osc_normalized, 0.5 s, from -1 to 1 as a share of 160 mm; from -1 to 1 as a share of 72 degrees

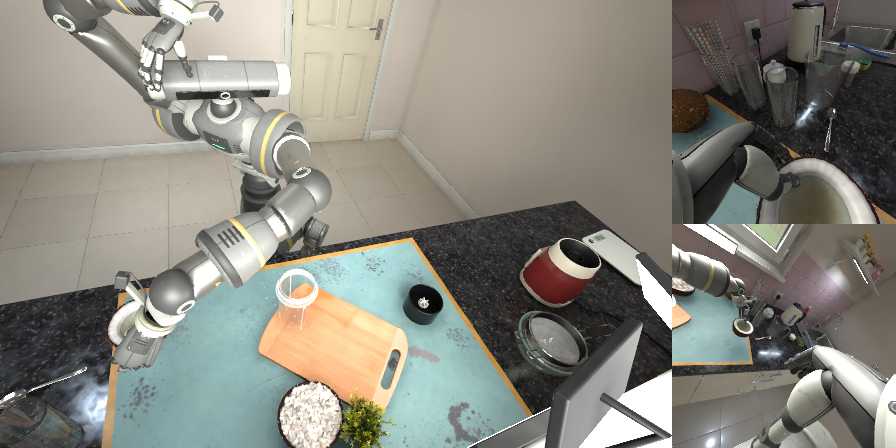R 365 16 434, 0 0 -100, 100 0 0, 81, tips 13 -10 103, 18 89 104, 3 90 105, -11 90 102, -24 88 86. L 783 224 112, -14 -56 -81, -94 -19 30, 11, tips 14 -27 104, 18 -50 106, 3 -51 105, -10 -46 102, -23 -47 92. Camera 897 622 754, -69 -22 -70, -42 90 14

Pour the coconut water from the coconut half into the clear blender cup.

[0.000, 0.000, 0.000, 0.000, 0.000, 0.000, -1.00, 0.000, 0.000, 0.000, 0.000, 0.000, 0.000, 0.000, 0.000, 0.000, 0.000, 0.000, 0.000, 0.000, 0.000, 0.000, -0.323, 0.403, 0.434, -0.003, 0.002, 0.066, 1.00, 0.000, 0.000, 0.000, 0.000, 0.000, 0.000, 0.000, 0.000, 0.000, 0.000, 0.000, 0.000, 0.000, 0.000, 0.000]
